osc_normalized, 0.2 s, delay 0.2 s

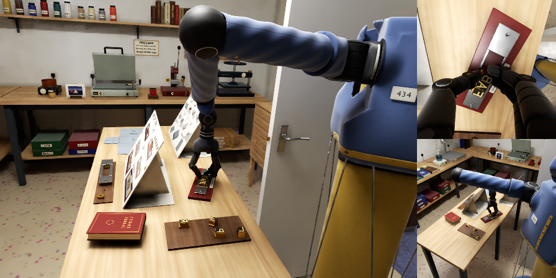R 167 -700 48, -2 -2 -100, -60 80 0, 14, tips 0 -20 176, 15 11 175, -15 22 179. Base. Camera 1184 -284 624, -87 -35 -35, -39 92 6

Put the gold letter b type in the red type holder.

[0.005, -0.005, -0.001, 0.028, 0.006, 0.000, 1.00, 0.000, 0.000, 0.000, 0.000, 0.000, 0.000, 0.000, 0.000, 0.000, 0.000, 0.000, 0.000]
